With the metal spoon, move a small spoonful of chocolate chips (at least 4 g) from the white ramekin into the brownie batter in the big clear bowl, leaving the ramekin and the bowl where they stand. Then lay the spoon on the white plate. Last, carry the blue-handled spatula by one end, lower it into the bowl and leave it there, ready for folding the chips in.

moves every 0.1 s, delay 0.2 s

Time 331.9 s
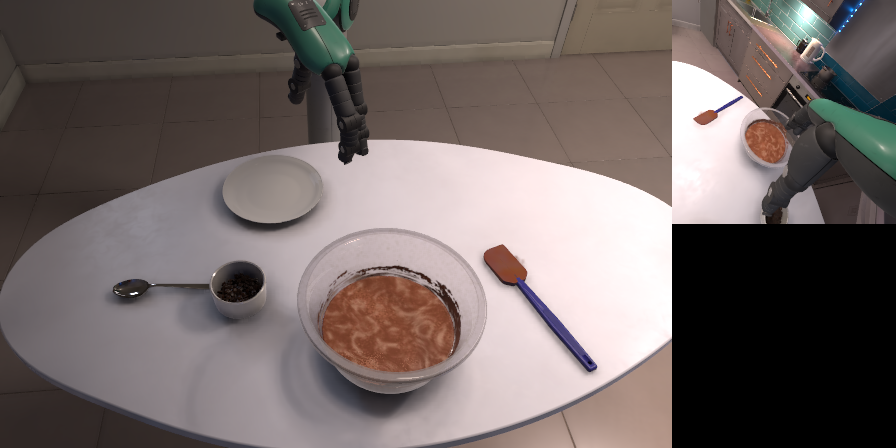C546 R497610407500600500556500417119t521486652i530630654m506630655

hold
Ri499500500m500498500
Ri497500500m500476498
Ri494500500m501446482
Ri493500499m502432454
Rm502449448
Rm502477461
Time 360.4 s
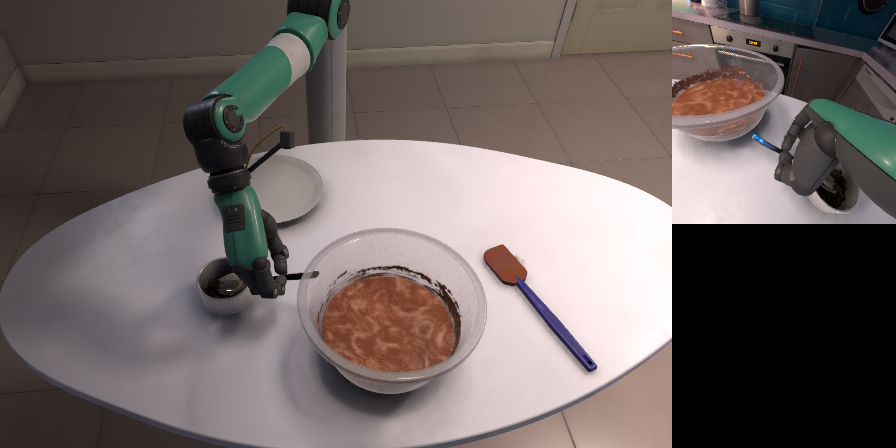C546 R479679392534594503491507401000t526545633i528568636m509555584

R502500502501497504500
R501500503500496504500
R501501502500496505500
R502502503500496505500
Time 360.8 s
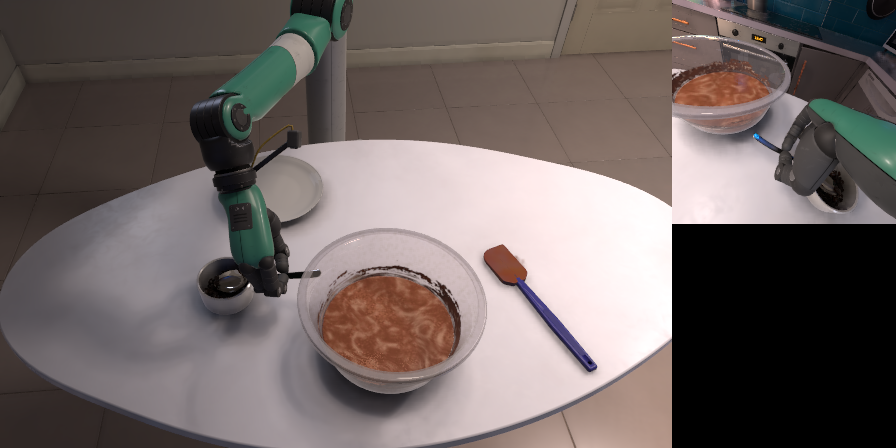C546 R479679393528596506495507400000t525545633i527567636m509555583

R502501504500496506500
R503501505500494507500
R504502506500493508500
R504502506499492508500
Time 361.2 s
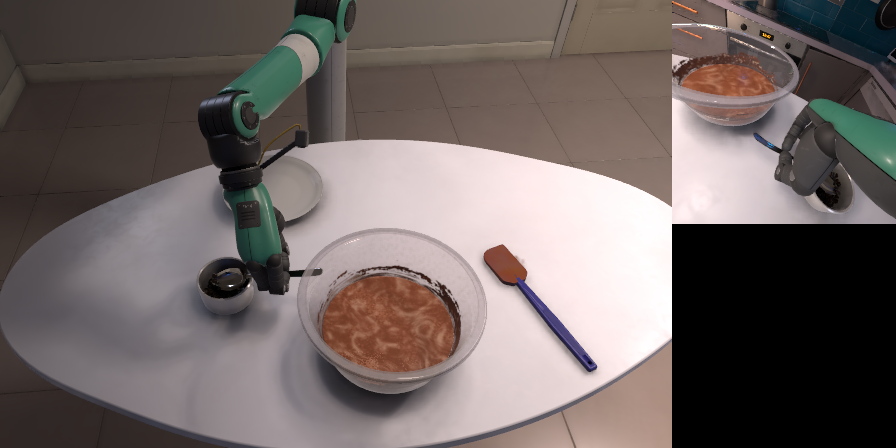C546 R479680395519598507501507400000t525545633i527567636m509555583

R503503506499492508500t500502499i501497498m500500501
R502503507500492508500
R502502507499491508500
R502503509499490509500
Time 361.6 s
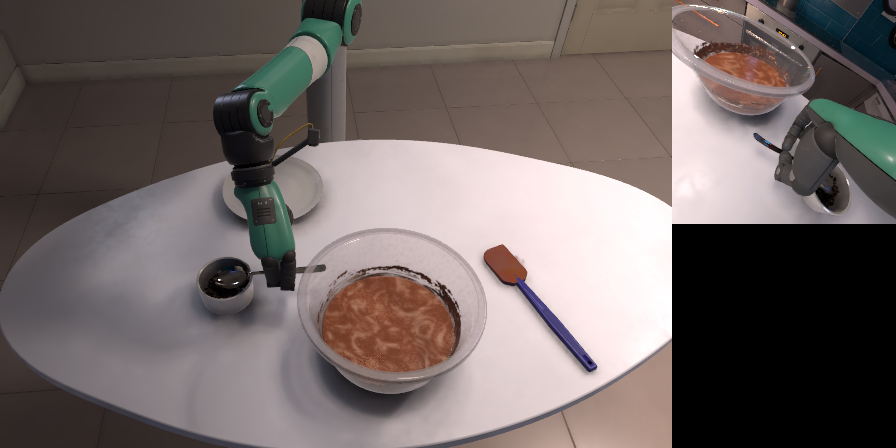C546 R480681398506600507513506401000t525545633i528567636m509555584

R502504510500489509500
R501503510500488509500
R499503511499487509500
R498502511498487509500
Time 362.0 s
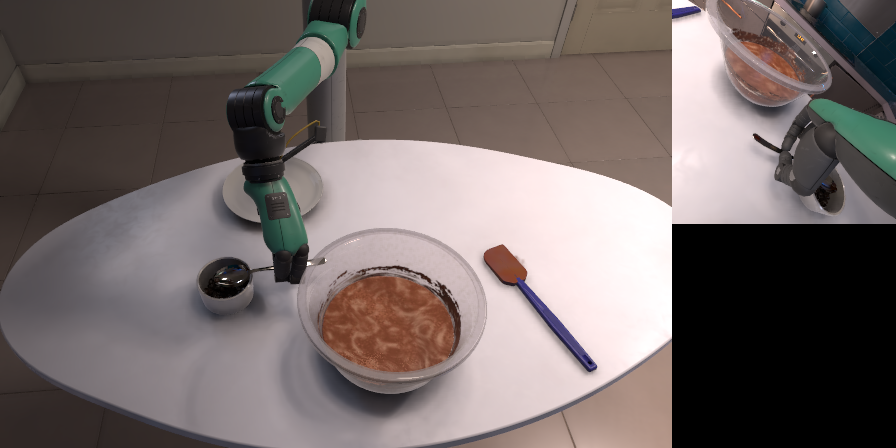C546 R480682402491599506528508404000t525545633i528567636m509555584

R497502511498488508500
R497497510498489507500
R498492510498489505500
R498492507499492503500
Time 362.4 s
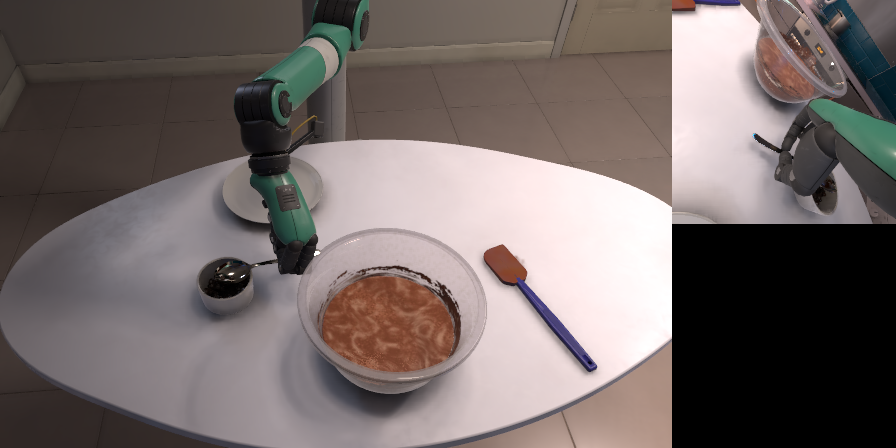C546 R479683407476597499546510412000t525545633i528567636m509555584

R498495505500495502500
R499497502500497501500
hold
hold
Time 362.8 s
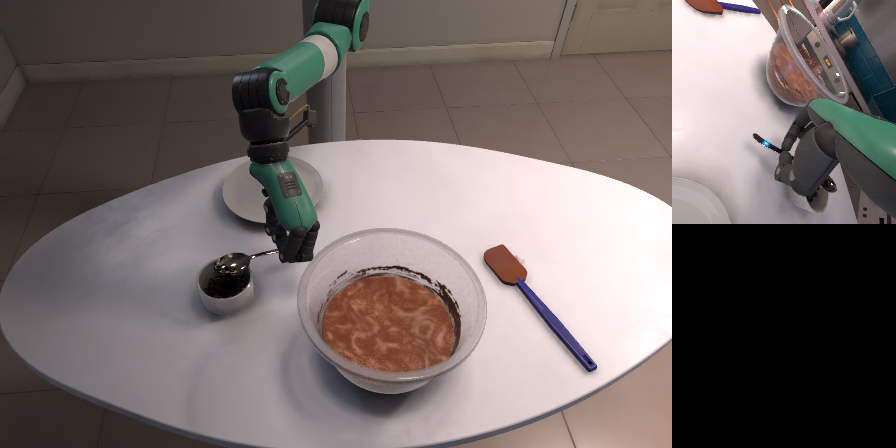C546 R478680409473596495554511416000t525545633i528567636m509555584

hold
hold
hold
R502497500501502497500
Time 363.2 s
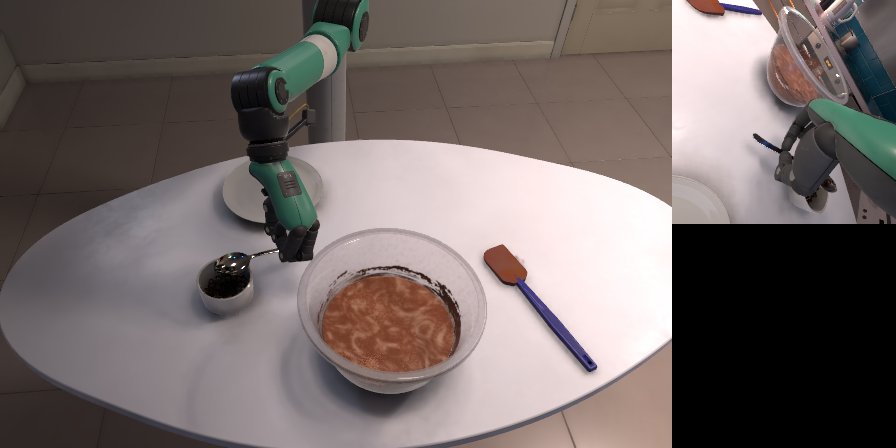C546 R478680409473596495554511416000t525545633i528567636m509555584

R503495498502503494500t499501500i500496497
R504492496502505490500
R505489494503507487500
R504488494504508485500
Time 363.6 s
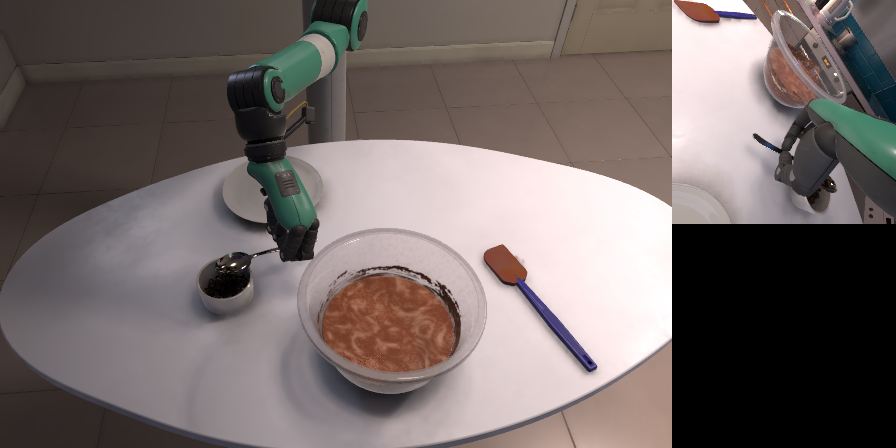C546 R480678408482598498551508414000t525544633i527567635m509555584

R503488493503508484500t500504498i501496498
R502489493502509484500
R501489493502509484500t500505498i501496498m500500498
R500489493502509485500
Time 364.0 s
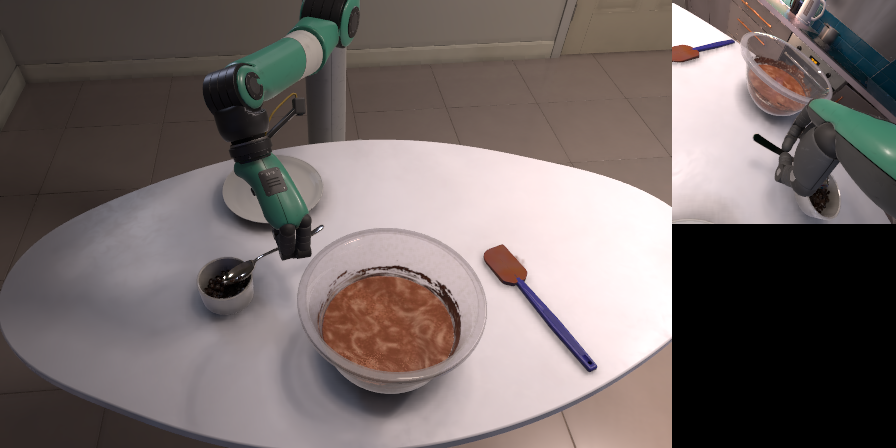C546 R482674406503600504542502409000t525544634i528566635m509555584

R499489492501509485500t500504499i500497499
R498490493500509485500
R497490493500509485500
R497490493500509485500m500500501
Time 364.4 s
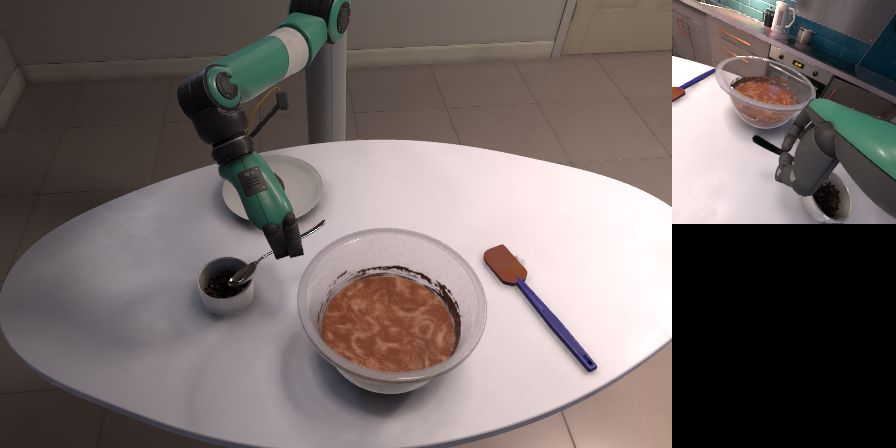C546 R483669402527596504529496404000t524544634i528566635m509555582

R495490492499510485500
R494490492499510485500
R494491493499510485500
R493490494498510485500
